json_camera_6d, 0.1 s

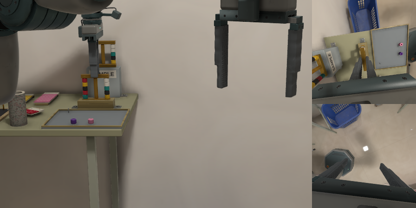R 184 -35 965, 2 97 25, 80 13 -59, 128. L -205 -104 1748, 2 97 25, -7 26 -96, 15. Camera 1244, -2 -97 -25
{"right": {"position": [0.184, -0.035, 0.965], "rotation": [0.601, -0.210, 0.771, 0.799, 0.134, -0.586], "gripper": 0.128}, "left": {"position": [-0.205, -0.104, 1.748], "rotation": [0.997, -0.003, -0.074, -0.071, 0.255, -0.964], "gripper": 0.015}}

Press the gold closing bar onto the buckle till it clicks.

{"right": {"position": [0.186, -0.035, 0.969], "rotation": [0.602, -0.206, 0.772, 0.799, 0.134, -0.587], "gripper": 0.128}, "left": {"position": [-0.204, -0.102, 1.750], "rotation": [0.997, 0.002, -0.073, -0.071, 0.247, -0.966], "gripper": 0.030}}
